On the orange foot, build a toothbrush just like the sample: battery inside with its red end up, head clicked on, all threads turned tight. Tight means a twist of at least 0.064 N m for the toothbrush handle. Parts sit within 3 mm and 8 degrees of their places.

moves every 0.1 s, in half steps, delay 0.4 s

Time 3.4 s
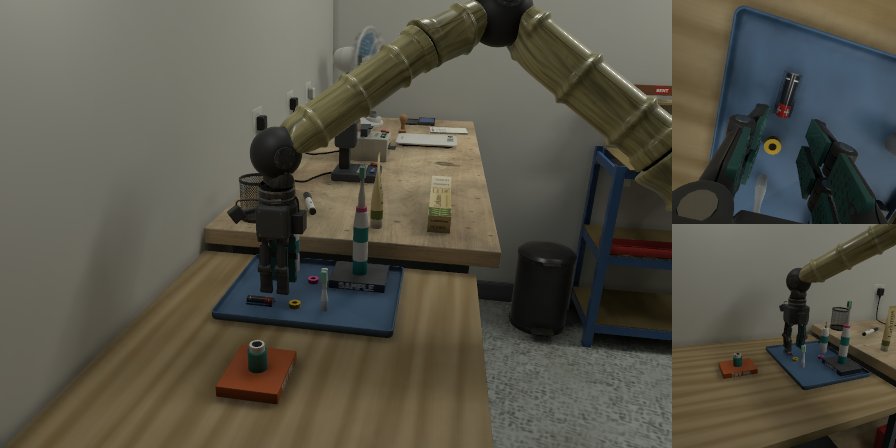C520 R476613481500600500519500598040e576500524

R500518500
R500510498
hold
hold
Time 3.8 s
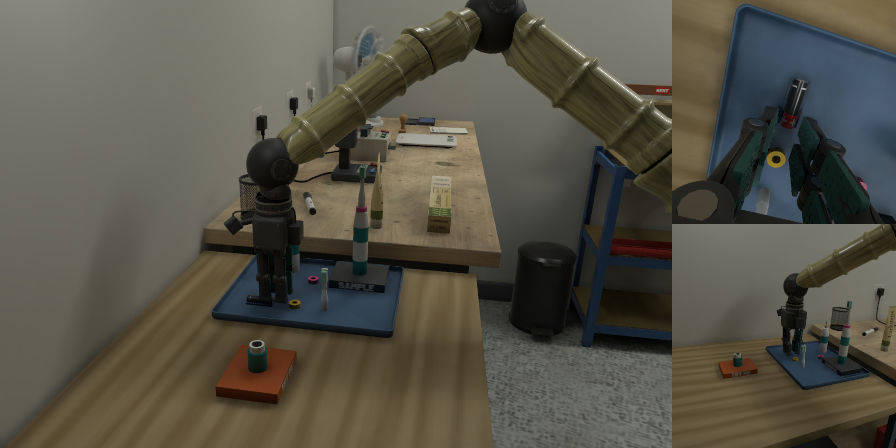C520 R475618480500600500518500598024e573503523

R500498500500500500486
hold
hold
hold
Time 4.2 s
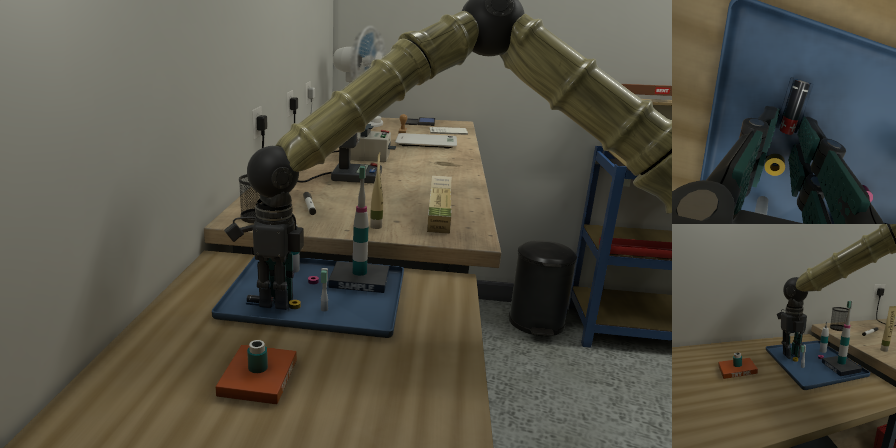C520 R475621480500600500518500598024e572504523

hold
R502500498500500500496
R502500498500500500504
hold
R500500500
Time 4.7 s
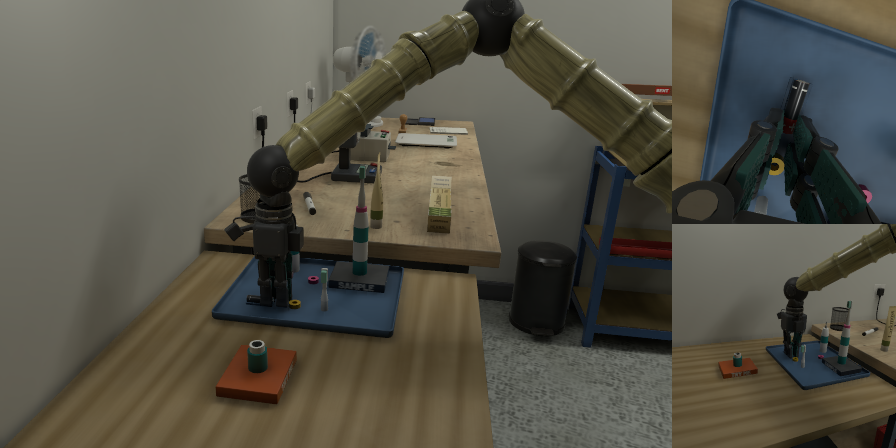C520 R475621480500600500518500598013e572504523

hold
hold
R500500500
hold
R500502500
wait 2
R500480500499494496500
R502460498501486492500
R503450485500464480500
R505456471500442467500e466530478
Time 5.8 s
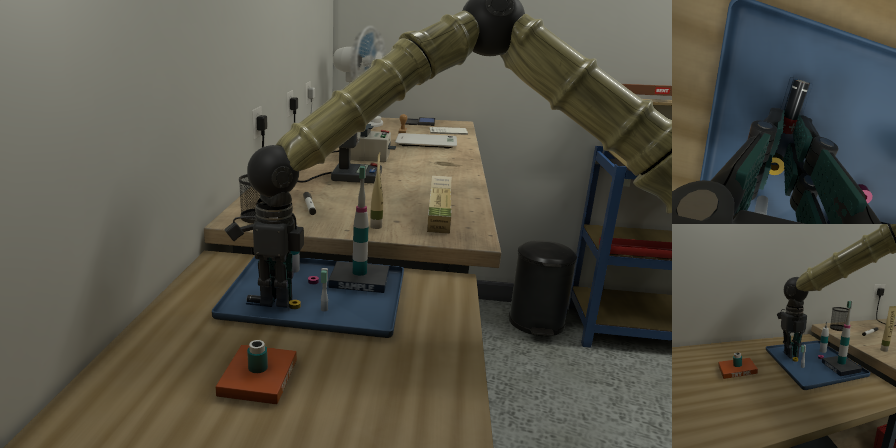C520 R475621480500600500518500598013e572504523

R502466457505430460500e448536450
R503472451511424459500e441532421
R507472446519422460500e445524400
R506472444524422463500e452516389
